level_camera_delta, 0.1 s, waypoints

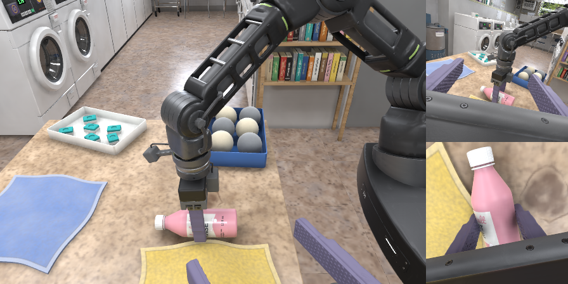R -34 511 463, 6 100 0, 3 0 100, 57. L 36 259 195, -43 7 90, 90 3 43, 110. Camera 537, -1 55 83, 100 2 0

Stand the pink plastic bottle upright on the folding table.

R499470501500500501492 L500500501500500500500
